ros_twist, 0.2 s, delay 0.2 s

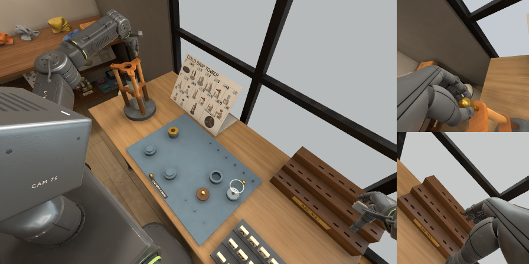R 519 -441 335, 0 0 -100, 100 0 0, 81, tips 13 -10 103, 18 89 104, 3 90 105, -11 90 102, -24 88 86. L 603 591 341, 0 1 -100, -73 -68 0, 12, tips 12 -27 104, 20 -50 105, 5 -52 105, -9 -36 47, -18 -35 43. Base. Camera 141 -205 820, 48 39 -78, 66 -75 3

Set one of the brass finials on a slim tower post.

right_twist: {linear: {x: 0.000, y: 0.000, z: 0.000}, angular: {x: 0.00, y: 0.00, z: 0.00}}
right_gripper: {position: 0.081}
right_thumb: {thumb_x: 0.000, thumb_y: 0.000, thumb_z: 0.000}
right_index: {index_x: 0.000, index_y: 0.000, index_z: 0.000}
right_middle: {middle_x: 0.000, middle_y: 0.000, middle_z: 0.000}
right_ring: {ring_x: 0.000, ring_y: 0.000, ring_z: 0.000}
right_little: {little_x: 0.000, little_y: 0.000, little_z: 0.000}
left_twist: {linear: {x: 0.003, y: -0.003, z: -0.025}, angular: {x: 0.00, y: 0.00, z: 0.00}}
left_gripper: {position: 0.000}
left_thumb: {thumb_x: 0.000, thumb_y: 0.000, thumb_z: 0.000}
left_index: {index_x: 0.000, index_y: 0.000, index_z: 0.000}
left_middle: {middle_x: 0.000, middle_y: 0.000, middle_z: 0.000}
left_ring: {ring_x: 0.000, ring_y: 0.000, ring_z: 0.000}
left_little: {little_x: 0.000, little_y: 0.000, little_z: 0.000}
cmd_vel: {linear: {x: 0.000, y: 0.000}, angular: {z: 0.00}}
